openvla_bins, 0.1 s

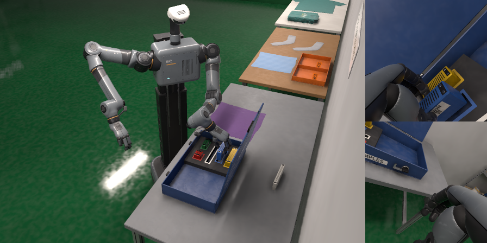R -314 125 1693, 3 81 59, 55 47 -69, 44, tips 17 16 123, 26 77 125, 6 77 124, -13 40 67. L 222 145 1732, 19 72 67, -89 -17 43, 22, tips 16 -27 123, 25 -66 124, 6 -66 124, -13 -42 57. Base. Camera 1237, -2 -81 -59

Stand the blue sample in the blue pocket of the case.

128 128 128 128 128 128 118 128 128 128 128 128 128 128 128 128 128 128 128 128 130 129 128 128 128 20 128 128 128 128 128 128 128 128 128 128 128 128 128 128 128
